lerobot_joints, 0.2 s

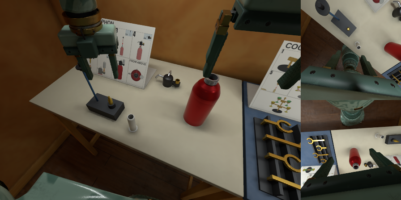R joints 126 30 -81 112 -100 126 -137, 335 -94 1257, 0 0 -100, 0 100 0, 110. L joints 130 51 -106 120 149 -109 119, 383 216 1160, -1 1 -100, 32 -95 -1, 60. Torso joints 365. Base. Camera 131 18 1397, 62 15 -77, 24 -97 0
{"right_j1.pos": 126.2, "right_j2.pos": 29.9, "right_j3.pos": -80.9, "right_j4.pos": 111.8, "right_j5.pos": -100.4, "right_j6.pos": 126.4, "right_j7.pos": -137.2, "right_grip.pos": 100, "left_j1.pos": 129.9, "left_j2.pos": 50.9, "left_j3.pos": -106.3, "left_j4.pos": 119.9, "left_j5.pos": 148.7, "left_j6.pos": -109.0, "left_j7.pos": 119.4, "left_grip.pos": 55, "t1.pos": 364.9, "forward.pos": 0.0, "left.pos": 0.0, "turn_left.pos": 0.0}

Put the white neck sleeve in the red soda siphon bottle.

{"right_j1.pos": 126.2, "right_j2.pos": 29.9, "right_j3.pos": -80.9, "right_j4.pos": 111.8, "right_j5.pos": -100.4, "right_j6.pos": 126.4, "right_j7.pos": -137.2, "right_grip.pos": 100, "left_j1.pos": 125.5, "left_j2.pos": 47.1, "left_j3.pos": -110.9, "left_j4.pos": 123.4, "left_j5.pos": 137.3, "left_j6.pos": -96.8, "left_j7.pos": 138.5, "left_grip.pos": 55, "t1.pos": 364.9, "forward.pos": 0.0, "left.pos": 0.0, "turn_left.pos": 0.0}
